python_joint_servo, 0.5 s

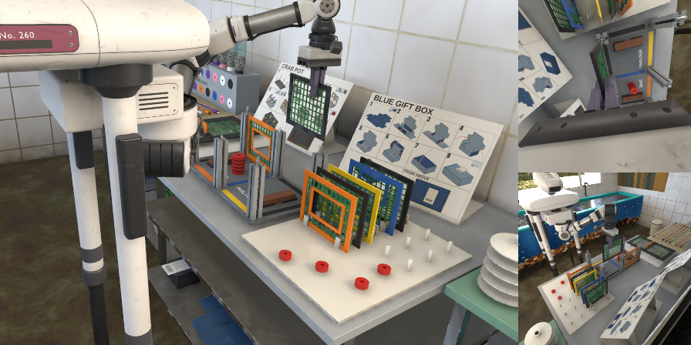R joints -61 113 70 89 66 109 56, 716 98 1120, 0 0 -100, -100 4 0, 4. Torso joints 583. Base. Camera -85 -803 1405, 53 75 -41, 83 -55 6
arm.servo_j([-1.069, 1.971, 1.222, 1.559, 1.149, 1.898, 0.980])
arm.gripper.move(0.004)
torso.move(0.583)
base.move(0.000, 0.000, 0.000)

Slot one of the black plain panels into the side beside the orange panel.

arm.servo_j([-1.097, 1.967, 1.213, 1.573, 1.147, 1.905, 0.992])
arm.gripper.move(0.000)
